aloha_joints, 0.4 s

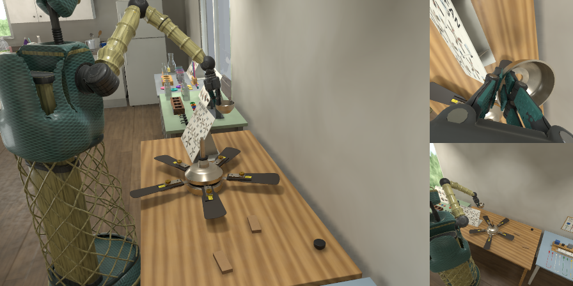R joints 129 -11 -46 115 -121 37 100, 609 -548 1103, 3 -19 -98, 7 -98 20, 9. Torso joints 788. Base. Camera -1207 -1509 1708, 81 44 -39, 46 -89 -4
[2.245, -0.184, -0.808, 2.000, -2.116, 0.638, 1.740, 0.08, 0.788, 0.000, 0.000, 0.000]

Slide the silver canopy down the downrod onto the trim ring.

[2.212, -0.173, -0.965, 2.145, -2.079, 0.707, 2.057, 0.00, 0.789, 0.000, 0.000, 0.000]
